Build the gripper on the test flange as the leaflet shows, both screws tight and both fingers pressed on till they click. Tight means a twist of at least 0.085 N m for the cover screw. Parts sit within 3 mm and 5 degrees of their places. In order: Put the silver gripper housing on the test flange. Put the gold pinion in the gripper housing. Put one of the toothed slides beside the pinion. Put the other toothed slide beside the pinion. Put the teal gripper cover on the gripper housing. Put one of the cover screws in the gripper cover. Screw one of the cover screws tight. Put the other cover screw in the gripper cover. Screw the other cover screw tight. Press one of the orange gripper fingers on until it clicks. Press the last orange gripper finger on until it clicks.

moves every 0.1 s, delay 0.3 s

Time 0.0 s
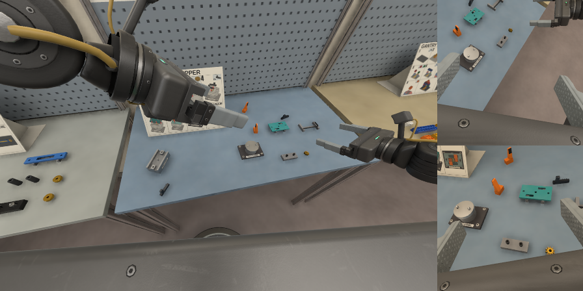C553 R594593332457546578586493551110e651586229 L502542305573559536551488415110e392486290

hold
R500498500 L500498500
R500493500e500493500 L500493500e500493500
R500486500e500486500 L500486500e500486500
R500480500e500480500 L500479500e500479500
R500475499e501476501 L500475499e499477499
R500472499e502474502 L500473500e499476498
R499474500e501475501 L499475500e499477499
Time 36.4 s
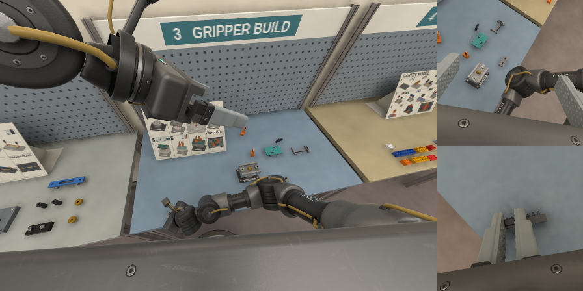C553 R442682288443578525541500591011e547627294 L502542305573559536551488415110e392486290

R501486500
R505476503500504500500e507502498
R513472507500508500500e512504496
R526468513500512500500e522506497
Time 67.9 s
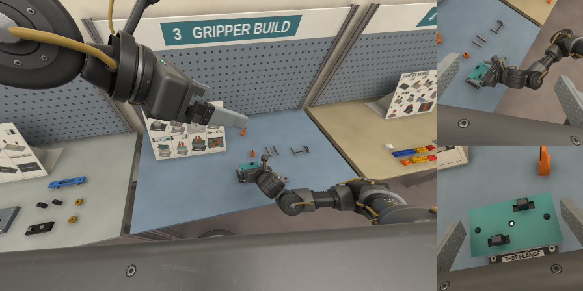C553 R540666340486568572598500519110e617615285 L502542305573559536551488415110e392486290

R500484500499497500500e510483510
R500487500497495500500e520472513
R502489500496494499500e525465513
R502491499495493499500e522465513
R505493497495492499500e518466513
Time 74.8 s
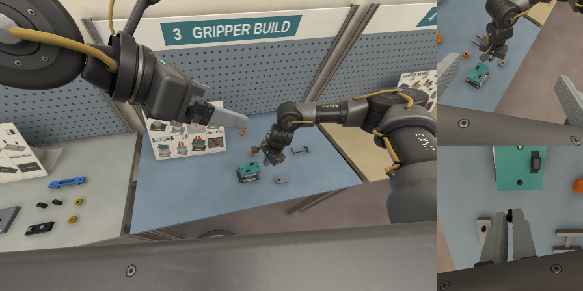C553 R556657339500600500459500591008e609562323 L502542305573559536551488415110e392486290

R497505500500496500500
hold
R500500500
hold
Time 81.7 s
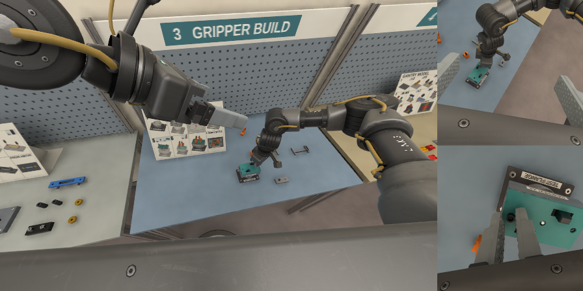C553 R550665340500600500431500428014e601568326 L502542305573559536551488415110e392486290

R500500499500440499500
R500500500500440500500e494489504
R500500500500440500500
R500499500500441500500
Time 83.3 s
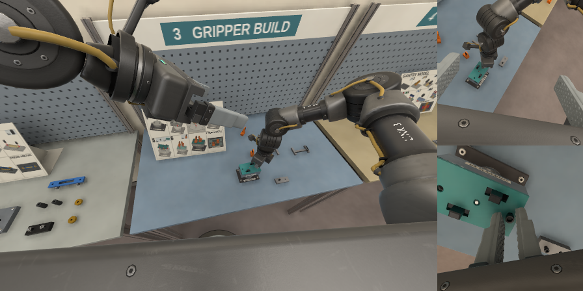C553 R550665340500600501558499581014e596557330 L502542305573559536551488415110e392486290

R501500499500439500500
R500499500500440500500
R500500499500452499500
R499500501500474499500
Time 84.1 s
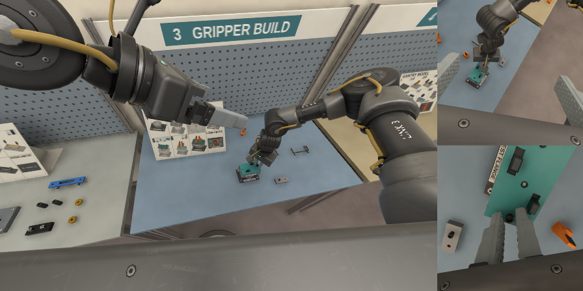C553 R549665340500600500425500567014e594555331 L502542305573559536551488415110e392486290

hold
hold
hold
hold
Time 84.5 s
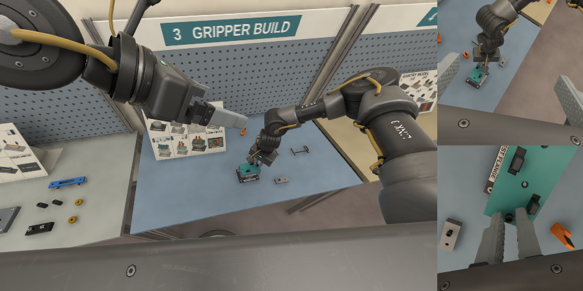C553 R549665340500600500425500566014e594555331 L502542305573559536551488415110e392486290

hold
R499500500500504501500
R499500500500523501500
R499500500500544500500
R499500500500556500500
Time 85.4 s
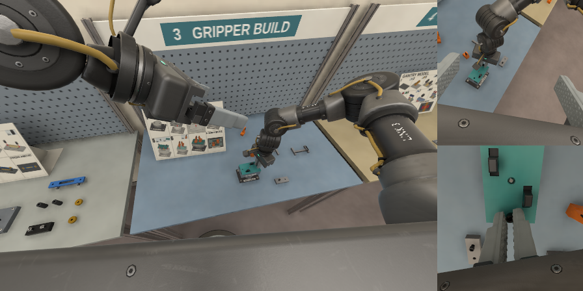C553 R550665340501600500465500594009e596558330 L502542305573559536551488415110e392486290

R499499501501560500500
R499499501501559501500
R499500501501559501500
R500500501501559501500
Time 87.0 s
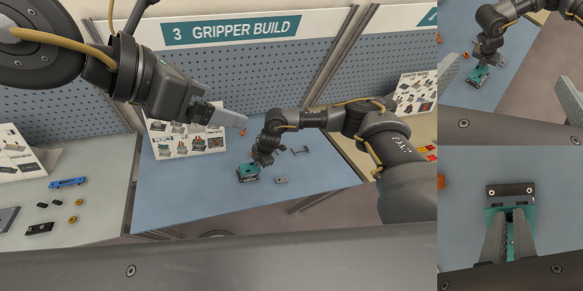C553 R550665340501600500525500403009e602570325 L502542305573559536551488415110e392486290

R499499500500559500500e500500500
R500499500500559500500e500496501
R499499500500559500500
R499499500500559500500
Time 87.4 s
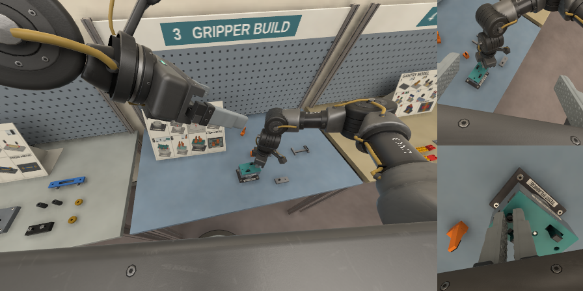C553 R550665340500600500447500415009e602571325 L502542305573559536551488415110e392486290

R500499500501555500500
R500500501501538501500e502504498
hold
R499499500500503500500
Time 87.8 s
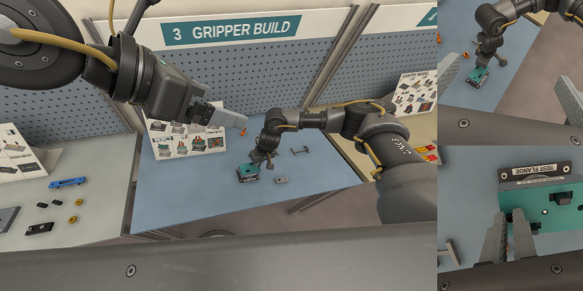C553 R550665340501600500402501479008e602572325 L502542305573559536551488415110e392486290

hold
hold
hold
R500499500500500500515
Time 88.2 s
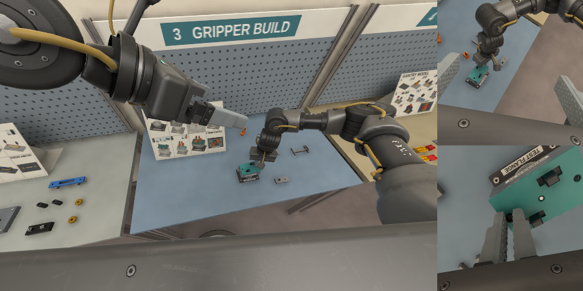C553 R549665340500600500401500513008e602573325 L502542305573559536551488415110e392486290

R500499500500500500506
hold
hold
hold
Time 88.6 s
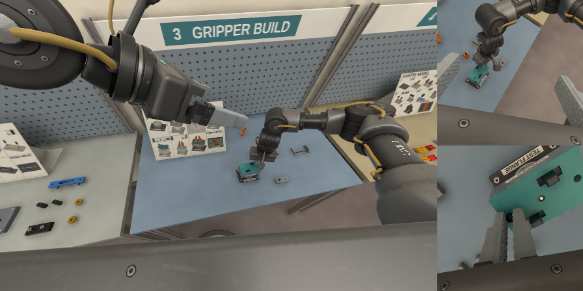C553 R550665340501600500401501513010e602573324 L502542305573559536551488415110e392486290

hold
R500500500500487500500
R500500500500466500500
R500500500500448500500
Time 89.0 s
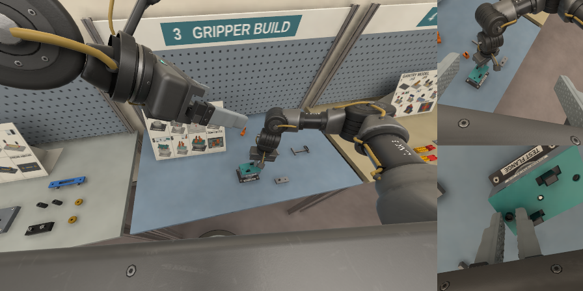C553 R550665340501600500401501513014e602573324 L502542305573559536551488415110e392486290

R500500500500441500500e498491503
R500500500500440500500
R500499500500440500500
R500500499499440500500e496490504
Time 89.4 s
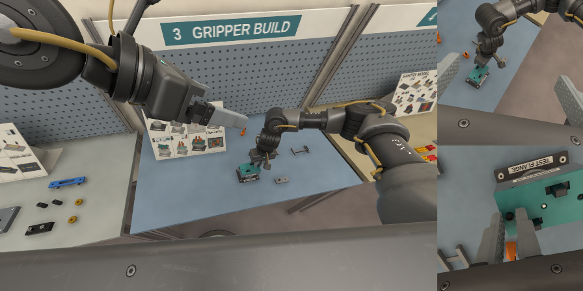C553 R550665340501600500403501474014e602572325 L502542305573559536551488415110e392486290

R500500500499440500500
R500500500500440500500
R500500500500440500500e495489504
R500500500500441500500
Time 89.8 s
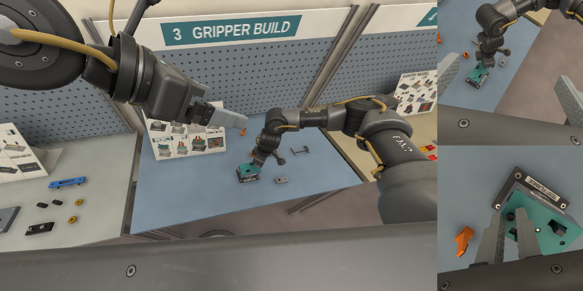C553 R550665340500600500454500411014e601568326 L502542305573559536551488415110e392486290

R500499500500440500500
R500499500500440500500
R500499500500440500500e493488504
R500500500500439500500
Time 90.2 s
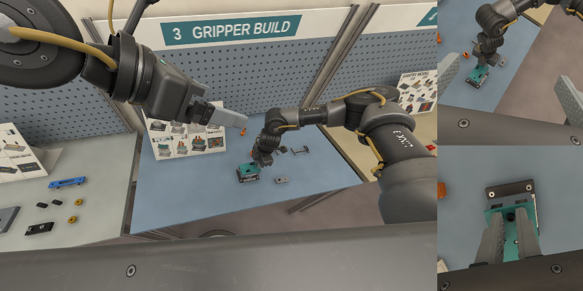C553 R550665340500600500533500406014e599564328 L502542305573559536551488415110e392486290

R499500500500440500500
R500500500500440500500
R500500500500440500500e498497501
R500500499500440500500
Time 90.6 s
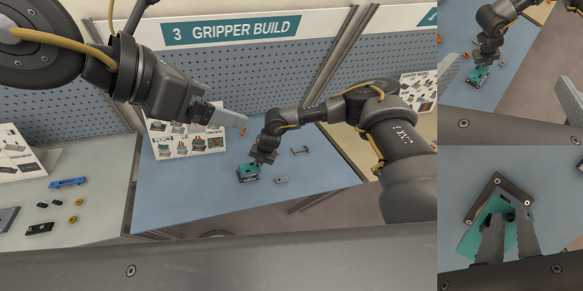C553 R550665340500600500592500460014e597560329 L502542305573559536551488415110e392486290

R500500499500440500500e500500500
R500499500500440500500e500500500
R500500500500441500500
R500500500500440500500e500500500
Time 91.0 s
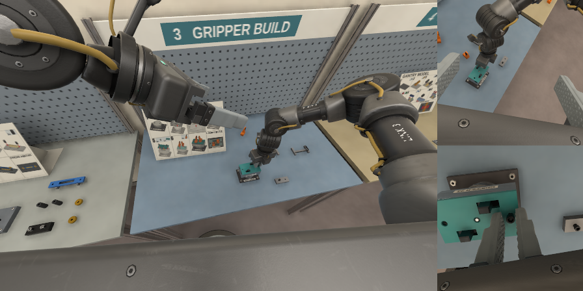C553 R550665340500600500592500540014e596558330 L502542305573559536551488415110e392486290

R500500500500439500500e499502500
R500500499500440500500e502502499
R500500500500440500500e502502499
R500500499500440500500
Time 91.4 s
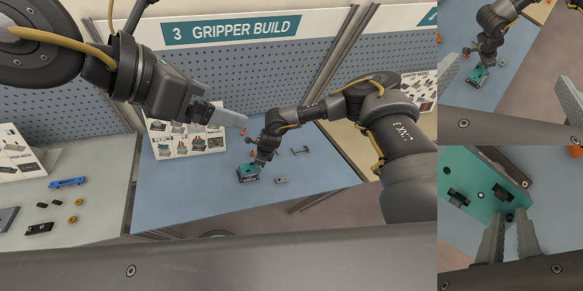C553 R549665341500600501533499594014e596557330 L502542305573559536551488415110e392486290

R500500500500440499500
R500499500500452499500
R500499500499473500500
hold
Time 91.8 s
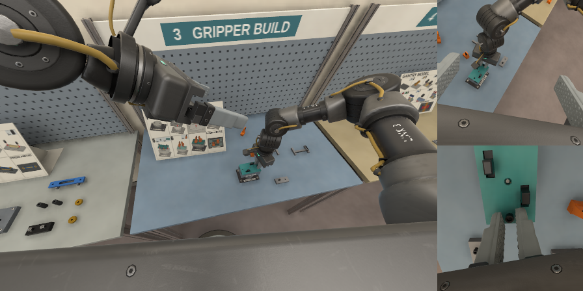C553 R550665340500600500453499588014e597558330 L502542305573559536551488415110e392486290

R500500501500500500500
hold
hold
R500500500500500500485
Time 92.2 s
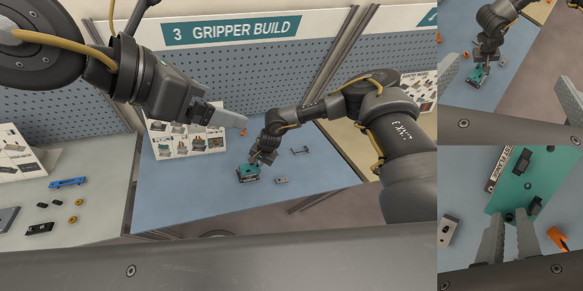C553 R550665340500600500420500560014e595556330 L502542305573559536551488415110e392486290

hold
hold
hold
R499499500500504500500
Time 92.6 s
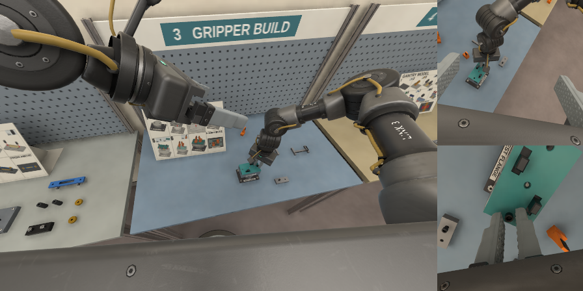C553 R549665340500600500420500560014e595556330 L502542305573559536551488415110e392486290

R499499500500523500500
R499500500501544500500
R499500500501557501500
R499500500501560501500
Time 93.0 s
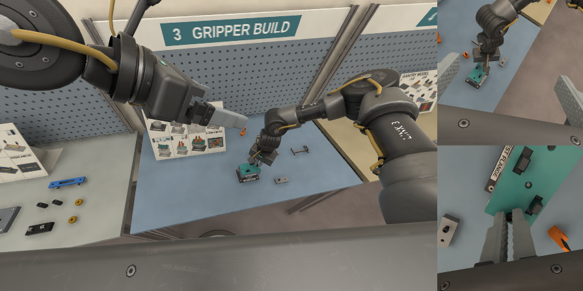C553 R550665340500600500421500561008e595556330 L502542305573559536551488415110e392486290

R499500500500560501500e505510497
R499500500500560500500
R499500501500560500500
R499500501501561500500
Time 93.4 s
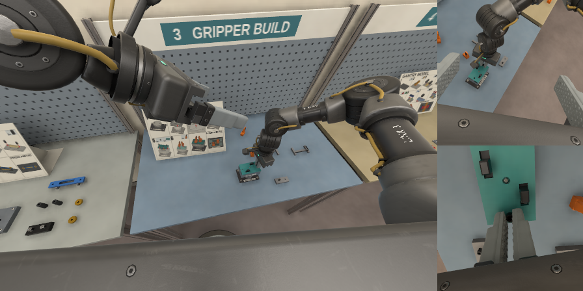C553 R550665340500600500477500597007e597560329 L502542305573559536551488415110e392486290

R499500501501560500500
R499500501501560500500e504508497
R499500501501560501500
R499500501501561500500
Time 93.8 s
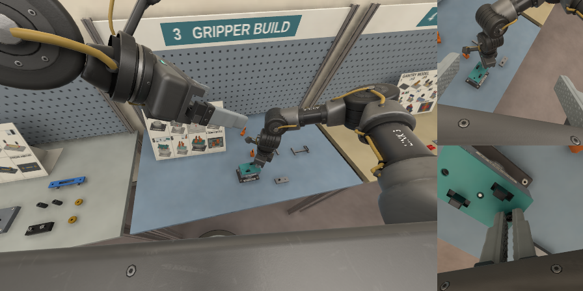C553 R550665340501600500556500583007e599564328 L502542305573559536551488415110e392486290

R499500501501560500500
R499500501500559500500
R499500501501560500500e504507497
R500500501501561500500
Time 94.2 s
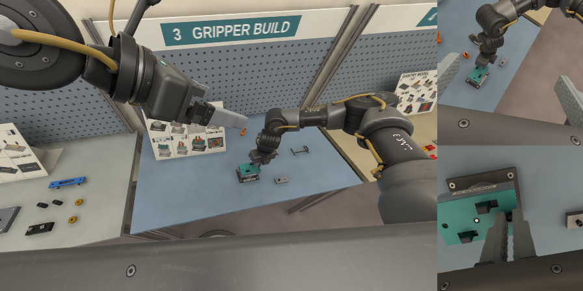C553 R550665340500600500599500515007e601568326 L502542305573559536551488415110e392486290

R500500501501560500500e501499500
R500500501500559500500
R500500501500560500500e500501500
R500500501500560500500e500497501
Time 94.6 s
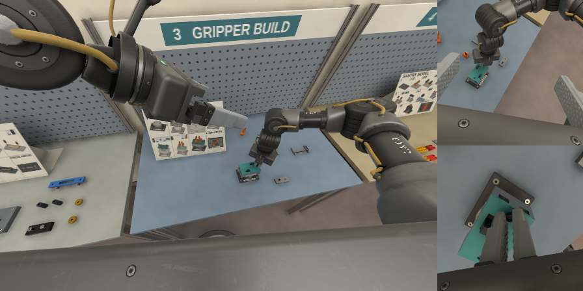C553 R550665340501600500578500437007e602571325 L502542305573559536551488415110e392486290

R500500501501559500500
R500500500501560500500e501501499
R500500500501561500500e500499500
R500500500500560501500e499497501
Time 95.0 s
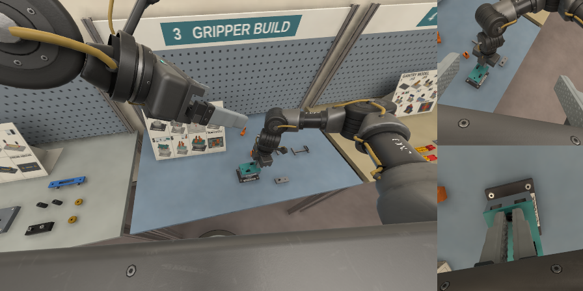C553 R550665340501600500508500400007e602571325 L502542305573559536551488415110e392486290

R500500500500560500500
R500500500500560500500
R500500500500559500500
R499500500500556501500e502507497
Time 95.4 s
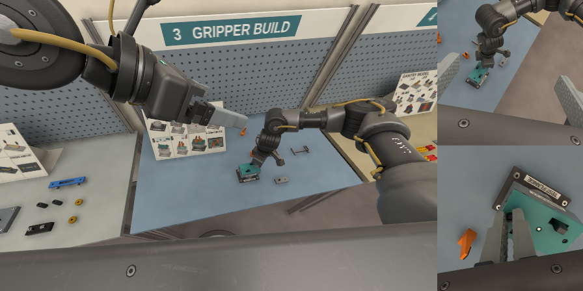C553 R550665340501600500432501427007e602571325 L502542305573559536551488415110e392486290

R499500500501537500500
hold
R499500500500503500500
hold
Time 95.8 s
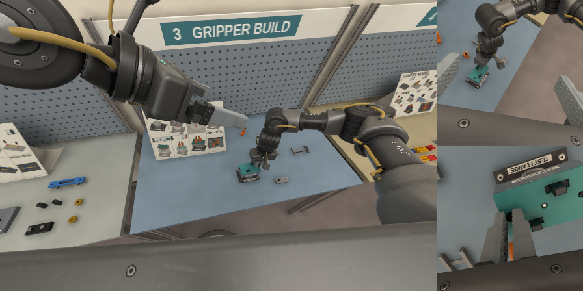C553 R550665340500600500400500498007e602574324 L502542305573559536551488415110e392486290

hold
R499500500500500501515
R499500500500500501507
hold
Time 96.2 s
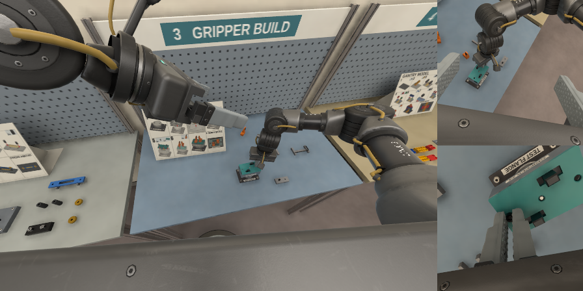C553 R550665340501600500401501513007e602574324 L502542305573559536551488415110e392486290

hold
hold
hold
R501500500500487500500
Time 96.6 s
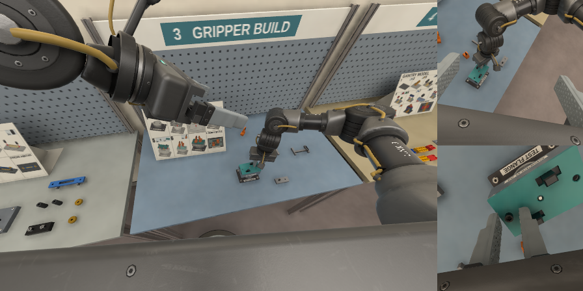C553 R549665340500600500401500513015e603574324 L502542305573559536551488415110e392486290

R500500500500466500500
R500500500500448500500
R500500500500441499500
R500499500500440499500e495489505
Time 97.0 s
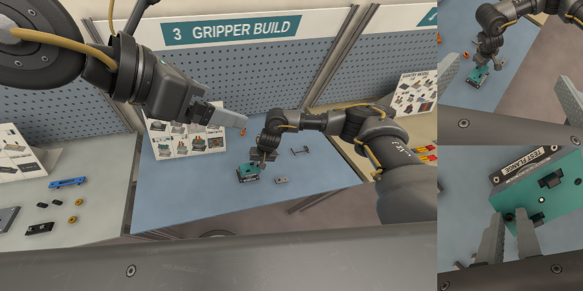C553 R550665340500600500400500502014e603574324 L502542305573559536551488415110e392486290

R500499500500439500500
R500499500500439500500
R500500499500440500500e498490503
R500500499500441500500
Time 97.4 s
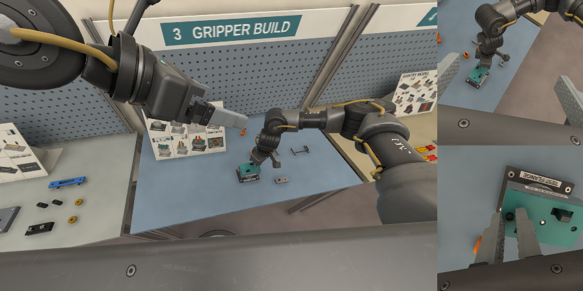C553 R549665340501600500428500430014e602571325 L502542305573559536551488415110e392486290

R500500500500440500500
R500500500500439500500e495489504
R500499500500439500500
R500500500500440500500
